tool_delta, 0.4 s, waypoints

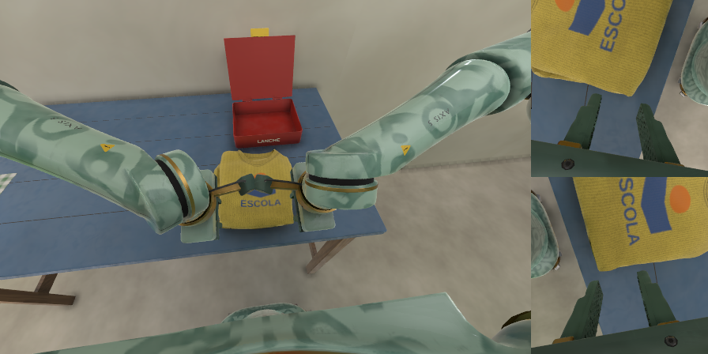R 69 379 193, -8 95 29, -11 -30 95, 39. L -106 379 177, 1 95 31, 11 31 -95, 40. Base. Head -7 54. Camera 509, 0 81 58, 100 0 0

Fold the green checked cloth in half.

R453531471513497500504 L460468470488497500504 B500500500 E500499
